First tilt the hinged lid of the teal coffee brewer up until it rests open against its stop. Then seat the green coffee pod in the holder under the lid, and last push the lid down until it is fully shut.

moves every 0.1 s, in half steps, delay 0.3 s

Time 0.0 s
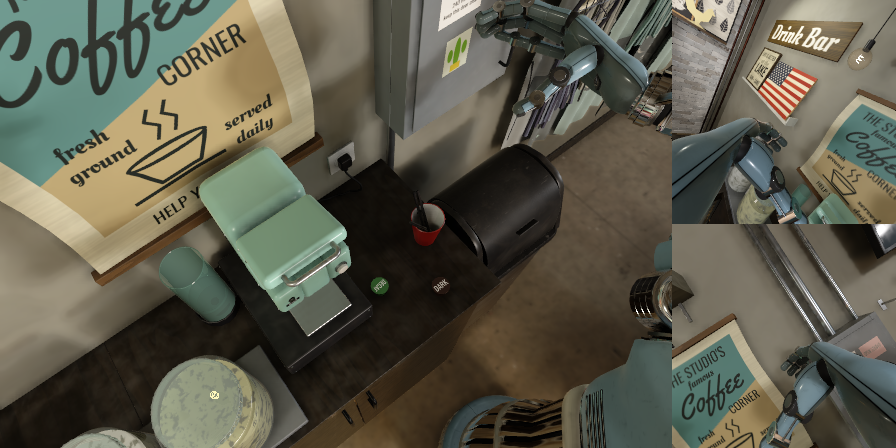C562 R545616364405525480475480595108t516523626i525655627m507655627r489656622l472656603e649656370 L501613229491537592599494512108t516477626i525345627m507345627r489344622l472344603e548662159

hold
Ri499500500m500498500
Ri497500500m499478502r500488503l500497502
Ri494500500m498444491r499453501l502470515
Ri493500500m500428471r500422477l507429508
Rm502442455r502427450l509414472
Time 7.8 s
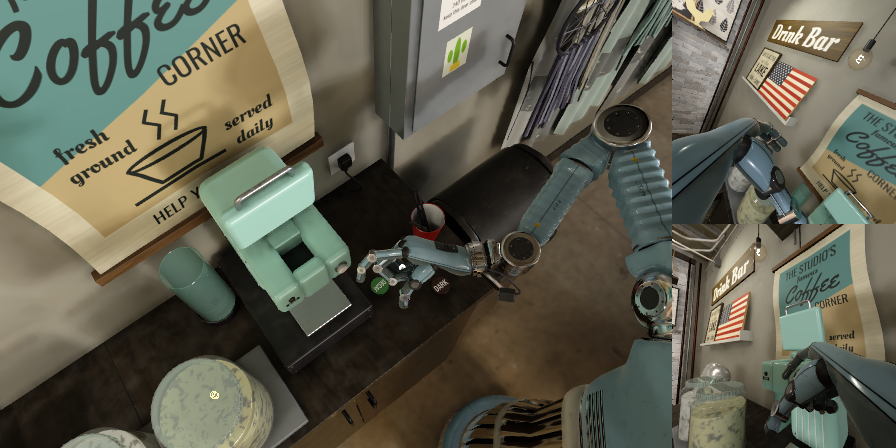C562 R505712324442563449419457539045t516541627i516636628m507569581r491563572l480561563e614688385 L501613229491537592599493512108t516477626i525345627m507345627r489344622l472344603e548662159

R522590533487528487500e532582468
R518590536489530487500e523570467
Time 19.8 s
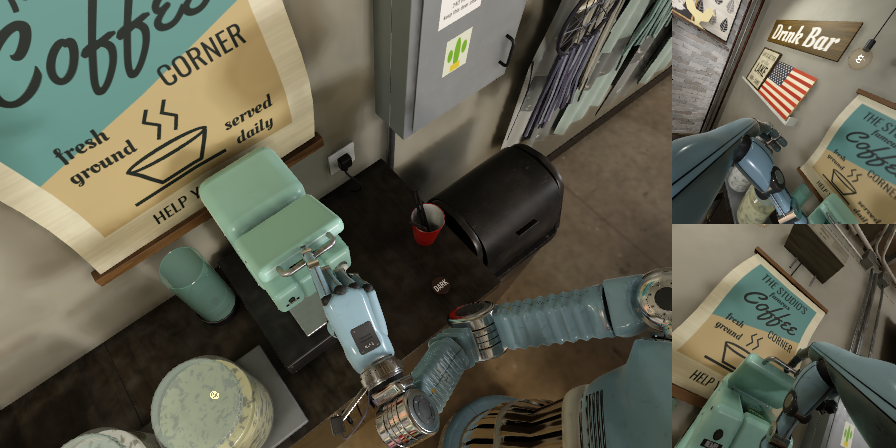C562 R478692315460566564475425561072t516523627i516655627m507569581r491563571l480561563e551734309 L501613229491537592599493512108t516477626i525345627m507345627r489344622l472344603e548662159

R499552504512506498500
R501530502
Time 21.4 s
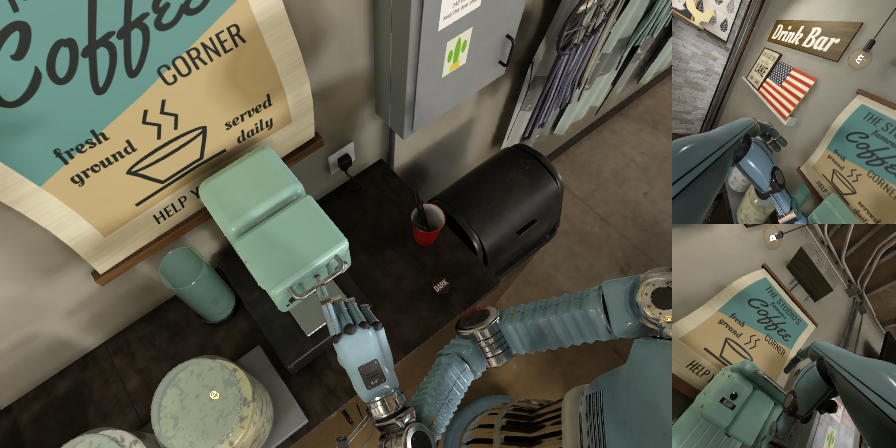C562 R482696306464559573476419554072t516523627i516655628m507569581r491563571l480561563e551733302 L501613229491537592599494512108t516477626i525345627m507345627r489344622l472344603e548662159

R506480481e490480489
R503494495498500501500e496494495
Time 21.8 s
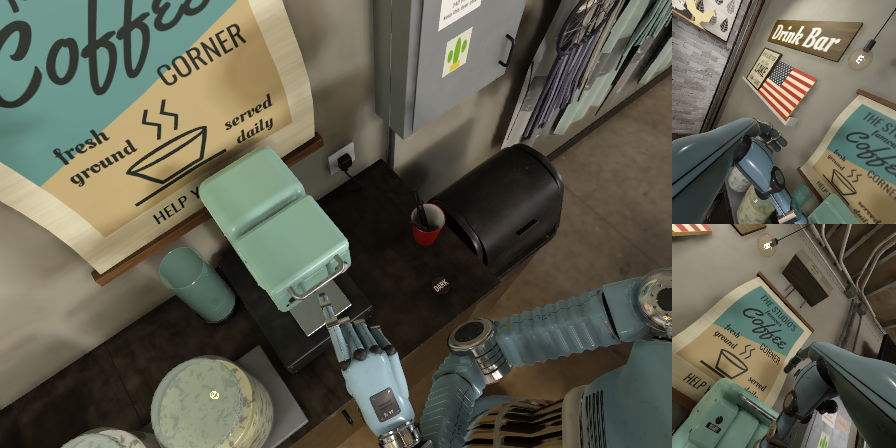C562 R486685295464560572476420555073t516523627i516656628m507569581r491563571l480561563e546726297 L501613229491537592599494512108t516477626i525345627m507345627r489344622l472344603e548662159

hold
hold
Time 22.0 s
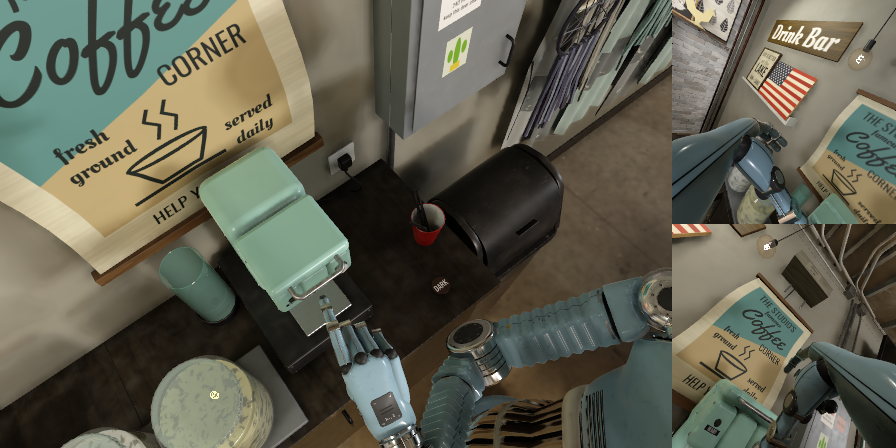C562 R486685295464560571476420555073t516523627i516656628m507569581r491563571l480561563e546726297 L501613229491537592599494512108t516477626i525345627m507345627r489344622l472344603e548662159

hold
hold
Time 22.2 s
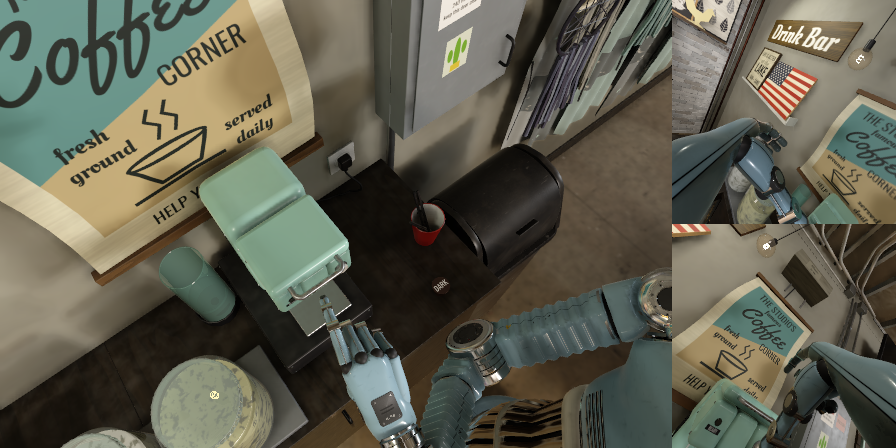C562 R486685295464560571476420555073t516523627i516656628m507569581r491563571l480561563e546726297 L501613229491537592599493512108t516477626i525345627m507345627r489344622l472344603e548662159

hold
hold
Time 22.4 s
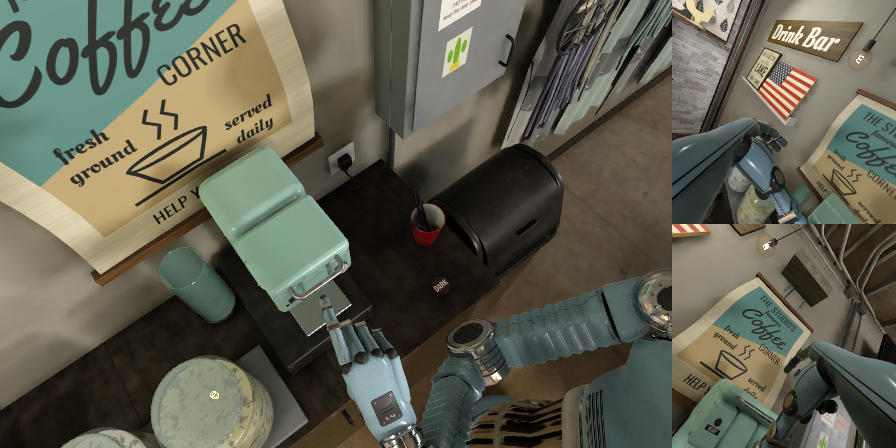C562 R486685295464560571476420555073t516523627i516656628m507569581r491563571l480561563e546726297 L501613229491537592599494512108t516477626i525345627m507345627r489344622l472344603e548662159

hold
hold
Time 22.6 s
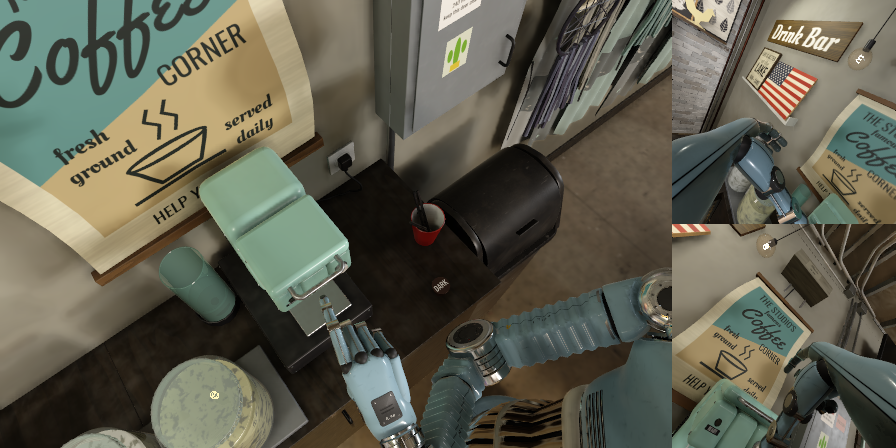C562 R486685295464560571476420555073t516523627i516656628m507569581r491563571l480561563e546726297 L501613229491537592599494512108t516477626i525345627m507345627r489344622l472344603e548662159

hold
hold
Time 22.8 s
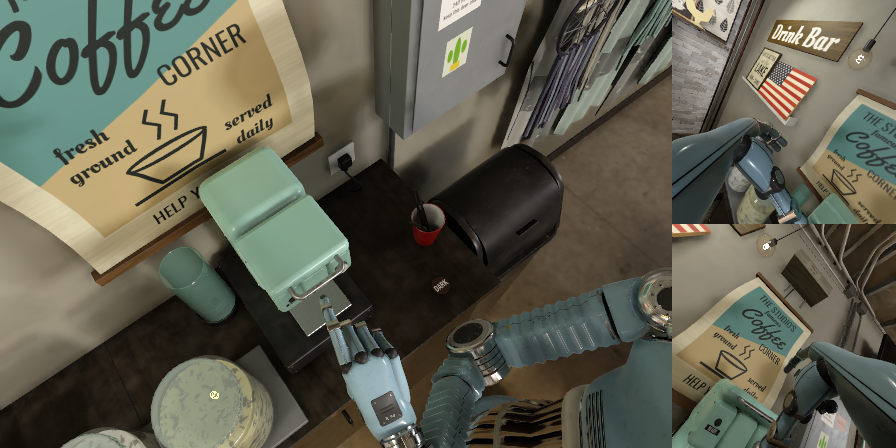C562 R486685295464560571476420555073t516523627i516656628m507569581r491563571l480561563e546726297 L501613229491537592599494512108t516477626i525345627m507345627r489344622l472344603e548662159

done
